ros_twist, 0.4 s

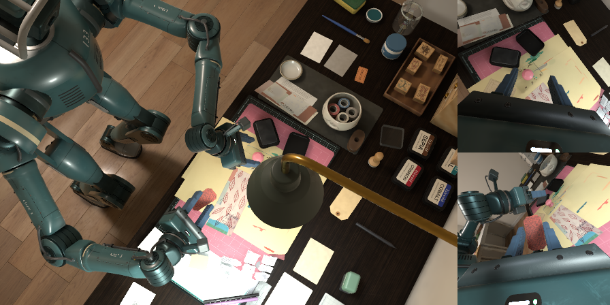R 543 -161 180, 7 93 -37, 76 -29 -58, 37. L 595 37 117, 53 38 -76, 59 -81 1, 62. Base. Camera 709 -408 1312, -13 33 -94, 91 42 1

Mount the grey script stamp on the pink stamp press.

right_twist: {linear: {x: 0.040, y: 0.020, z: 0.069}, angular: {x: 0.46, y: 0.40, z: -0.34}}
right_gripper: {position: 0.034}
left_twist: {linear: {x: 0.003, y: 0.009, z: -0.020}, angular: {x: 0.00, y: 0.00, z: 0.00}}
left_gripper: {position: 0.062}
cmd_vel: {linear: {x: 0.000, y: 0.000}, angular: {z: 0.000}}
